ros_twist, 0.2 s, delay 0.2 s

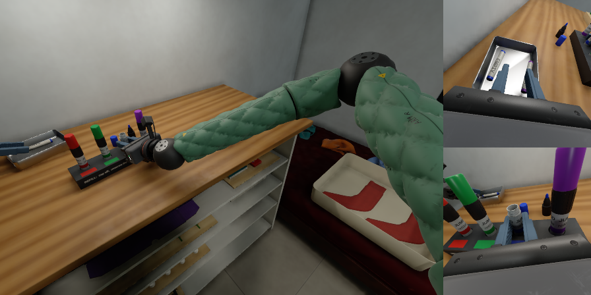R 700 311 57, 53 83 -17, 84 -54 0, 20. L 682 632 49, 73 -53 -43, -58 -81 0, 32. Base. Camera 147 5 441, 81 -1 -59, -1 -100 1

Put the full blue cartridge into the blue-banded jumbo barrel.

right_twist: {linear: {x: 0.000, y: 0.000, z: 0.000}, angular: {x: 0.00, y: 0.00, z: 0.00}}
right_gripper: {position: 0.001}
left_twist: {linear: {x: 0.009, y: -0.066, z: 0.197}, angular: {x: 0.06, y: 0.09, z: -0.11}}
left_gripper: {position: 0.032}
cmd_vel: {linear: {x: 0.000, y: 0.000}, angular: {z: 0.00}}
